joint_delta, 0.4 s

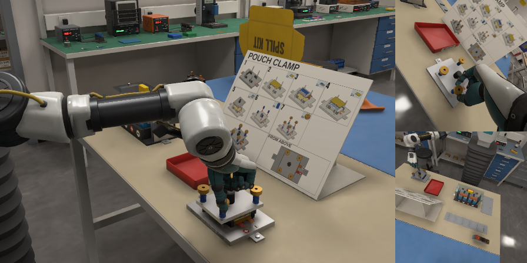R joints 21 52 63 75 -68 -50, 458 -568 77, -1 0 -100, 91 42 0, 7, tips 6 30 125, 25 60 126, 7 45 69, -10 41 62, -21 40 56. Torso joints 415. Base. Camera 48 -1098 514, 50 77 -40, 83 -55 -1

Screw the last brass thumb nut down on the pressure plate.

R499500502500501502493t513507498i492493497m500500499r500500500l500500500
